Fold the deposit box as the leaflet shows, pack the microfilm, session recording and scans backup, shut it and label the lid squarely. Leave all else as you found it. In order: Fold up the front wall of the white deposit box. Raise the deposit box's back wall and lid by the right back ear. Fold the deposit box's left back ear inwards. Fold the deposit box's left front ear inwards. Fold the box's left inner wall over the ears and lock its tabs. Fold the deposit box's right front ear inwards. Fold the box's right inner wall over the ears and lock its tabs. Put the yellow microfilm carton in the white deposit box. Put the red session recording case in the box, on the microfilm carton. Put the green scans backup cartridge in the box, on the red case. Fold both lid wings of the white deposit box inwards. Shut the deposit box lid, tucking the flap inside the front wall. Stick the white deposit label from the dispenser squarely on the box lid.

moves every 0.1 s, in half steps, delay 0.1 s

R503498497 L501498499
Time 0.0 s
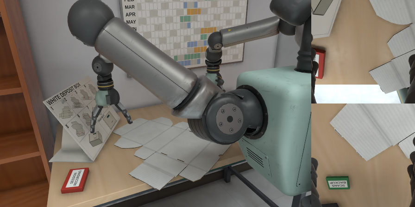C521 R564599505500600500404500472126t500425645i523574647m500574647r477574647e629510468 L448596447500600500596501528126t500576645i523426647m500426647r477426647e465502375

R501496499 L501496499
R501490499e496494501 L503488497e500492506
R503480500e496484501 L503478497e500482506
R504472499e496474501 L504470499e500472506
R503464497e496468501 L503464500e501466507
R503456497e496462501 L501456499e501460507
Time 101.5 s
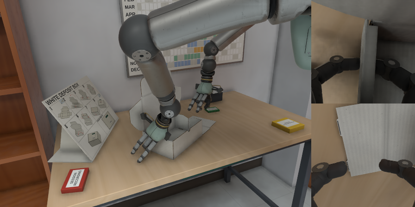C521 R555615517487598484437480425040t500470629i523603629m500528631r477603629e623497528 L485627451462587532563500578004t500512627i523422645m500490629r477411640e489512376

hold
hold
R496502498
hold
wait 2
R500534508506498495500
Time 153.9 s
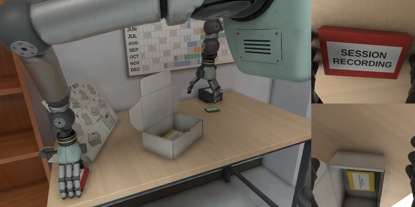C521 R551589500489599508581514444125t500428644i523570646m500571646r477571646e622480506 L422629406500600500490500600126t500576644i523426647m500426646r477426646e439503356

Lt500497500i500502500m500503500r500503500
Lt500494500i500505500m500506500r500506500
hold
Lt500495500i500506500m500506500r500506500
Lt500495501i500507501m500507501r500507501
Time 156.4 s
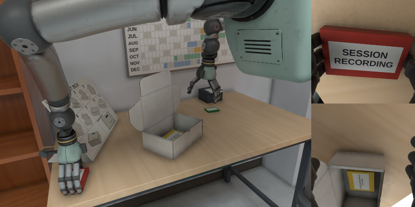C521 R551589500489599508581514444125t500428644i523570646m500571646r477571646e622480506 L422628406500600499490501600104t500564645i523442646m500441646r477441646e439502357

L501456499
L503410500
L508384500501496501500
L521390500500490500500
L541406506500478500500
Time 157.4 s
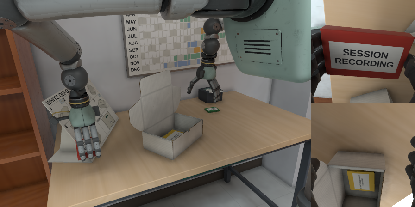C521 R551589500489599508581514444125t500428644i523570646m500571646r477571646e622480506 L438597409500600500459500591104t500564645i523443646m500442646r477442647e439490344

L569492510500462500500
L570492509499462499500
L570492509499462499500
L569492510500462500500
L570494512500460500500
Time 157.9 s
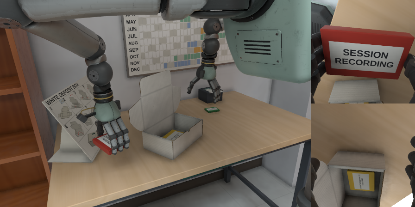C521 R551588500489599508581514444125t500428644i523570646m500571646r477571646e622480506 L456596412500600500430500571104t500564645i523443646m500442646r477442647e438490348

L567494514499460499500
L563496518499462499500
L561496520500462500500e502502552
L558498525500462500500e503502557
Re494494500 L557498529500460500500e507504564
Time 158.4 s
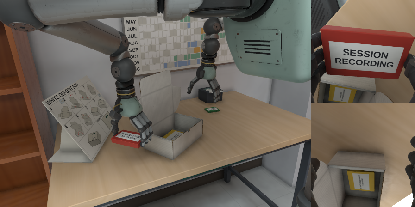C521 R551588500489599508581514444125t500428644i523570646m500571646r477571646e622480506 L473595417500600500409500541104t500564645i523443646m500442646r477442647e438492359

L552500533500462500500e509506563
L552502536500462500500
L548504540499460499500
L545502546500462500500
L543506547500462500500
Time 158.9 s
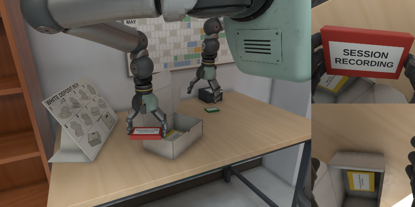C521 R551589500489599508581514444125t500428644i523570646m500571646r477571646e621479506 L487596427500600499400500506104t500564645i523443646m500442646r477442647e441494376

L542506551501462499500
L539508554501462499500
L536508554500462500500
L537508555500460500500e535506565
L537508555500460500500e541486571
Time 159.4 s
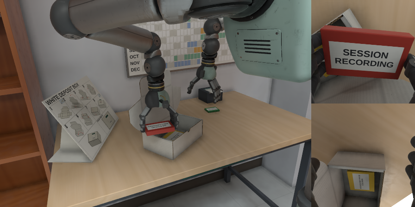C521 R551589500489599508581514444125t500428644i523570646m500571646r477571646e622479506 L497598442500600500404500470104t500564645i523443646m500442646r477442647e448498393

L536508554500462500500
L536506557501462501500
L537508555500462500500
L536508554500462500500
L536508554500462500500
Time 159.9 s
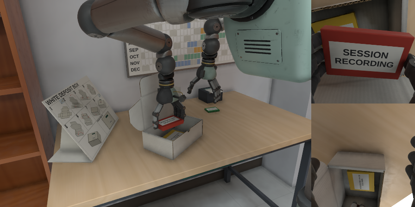C521 R551589500489599508581514444125t500428644i523570646m500571646r477571646e622479506 L507601458500600499421500438104t500564645i523443646m500442646r477442647e459499409

L533506551503466500500
L521502529503480500500
L507500507
L499498499500498500500
hold
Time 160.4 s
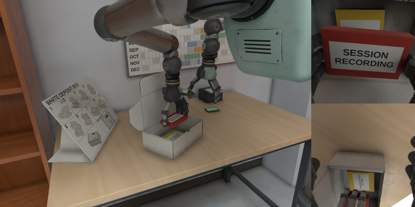C521 R551589500489599508581514444125t500428644i523570646m500571646r477571646e622479506 L513602467500600500435500424104t500564645i523443646m500442646r477442647e467503417

hold
hold
hold
L499498496
L496500496
hold
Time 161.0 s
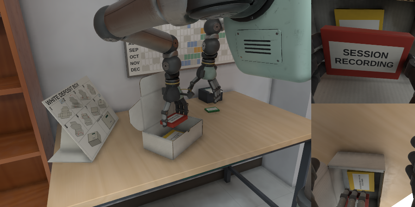C521 R551589500489599508581514444125t500428644i523570646m500571646r477571646e622479506 L512602466500600500436500423104t500564645i523443646m500442646r477442647e467503417

hold
hold
L500524497
L502550496e513526505
L502562496500498500500e515532505
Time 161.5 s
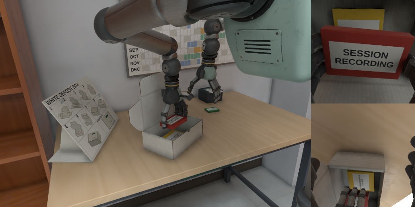C521 R551589500489599508581514444125t500428644i523570646m500571646r477571646e622479506 L512606466500600499436500423104t500564645i523443646m500442646r477442647e467504416

L502556496e514532503
L502546496
L500534497
L500524497
L500518497
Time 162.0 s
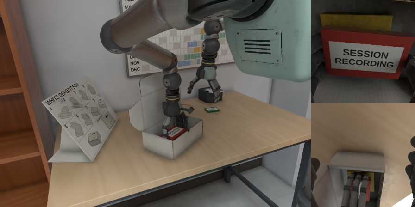C521 R551589500489599508581514444125t500428644i523570646m500571646r477571646e622479506 L512620466500600499437499423104t500564645i523443646m500442646r477442647e470512417

L500514497
L500514497t500490502i500506501m500506501r500505501
Lt500497500i500502500m500502500r500502500
L500506497500498500500t500501500i500499500m500499500r500499500
hold
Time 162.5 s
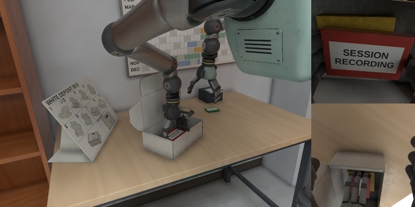C521 R551589500489599508581514444125t500428644i523570646m500571646r477571646e622479506 L512622466500600500437500423106t500565645i523442646m500442646r477441646e471514417

Li500499500m500499500r500499500
Lt500500501i500498500m500498500r500499500
Lt500502500i500496500m500496500r500496500
Lt500506500i500491500m500492500r500492500
Lt500507500i500486500m500486500r500489500
Lt500504501i500483499m500487500r500489500
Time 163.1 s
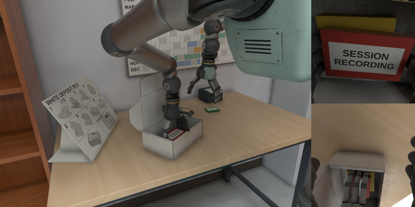C521 R551589500489599508581514444125t500428644i523570646m500571646r477571646e621479506 L512623466501600500437501422113t500569645i523438646m500438646r477436646e471514417

Lt500504500i500491500
Lt500502500i500499501m500498501r500498501
Lm500501501
L500498497i500503501
Lr500501500
Lm500501500
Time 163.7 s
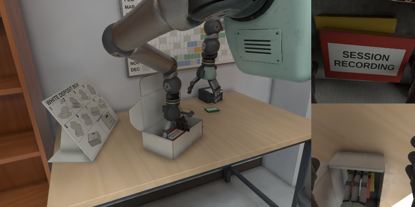C521 R551589500489599508581514444125t500428644i523570646m500571646r477571646e622479506 L512623466500600500437500422126t500575645i523426647m500426647r477426647e471514417

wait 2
R519504526499514499500t500505500i500495500m500496500r500496500 L502454496m500499500r500499500
R536508557494528497500t500509500i500491500m500493500r500493500 L502412493501502501500
R544510568494534497500t500511500i500489500m500490500r500490500 L498398489501510501500e475438496
R542510570496534496500t500510500i500489500m500490500r500489500 L495408480500518503500e476434495
R542510570496534496500t500508500i500490500m500489500r500489500 L490432471500524503500e480442493
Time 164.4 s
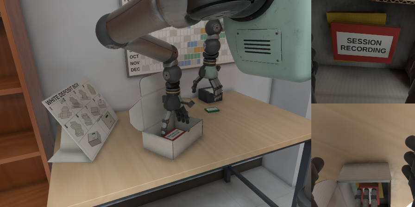C521 R557590510492599507571511430110t500436645i523562646m500564647r477563647e627481506 L512609465499600501435500424126t500576645i523426647m500425647r477426647e467506416

R541510568494534497500t500506500i500489500m500489500r500489500 L486458464500532503500e483448491
R539510570494534497500t500505500i500494500m500489500r500489500 L483476461497536503500e484458488
R539510570496534496500t500506500i500494500m500495500r500495500 L482484460498536504500e484474485
R541512568496534496500t500507500m500495500r500496500 L483490461500536503500e484480485
R542514573497534497500t500498500m500499500 L485490463500536503500e485480484
